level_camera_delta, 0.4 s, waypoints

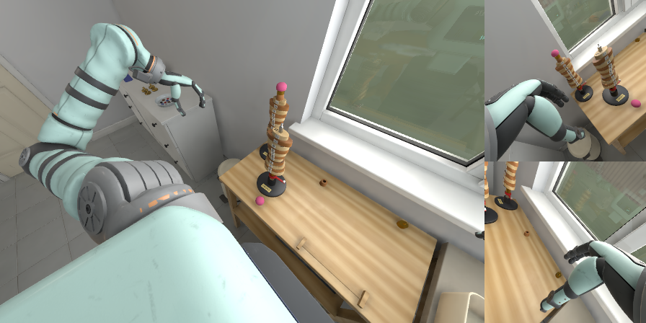R 467 375 48, -19 98 7, 35 0 94, 77, tips 12 -5 105, 18 84 105, 4 84 105. L -163 272 434, 13 98 -16, -77 0 -64, 51, tips 12 -7 104, 18 -71 105, 3 -71 105. Base. Head 51 49. Camera 678, -4 78 63, 100 5 0

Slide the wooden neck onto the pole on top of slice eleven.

R500500499500500500500t500500500i500501500m500500500 L500501499500500500501t500501500i500500500m500500500 B497520641 E499499
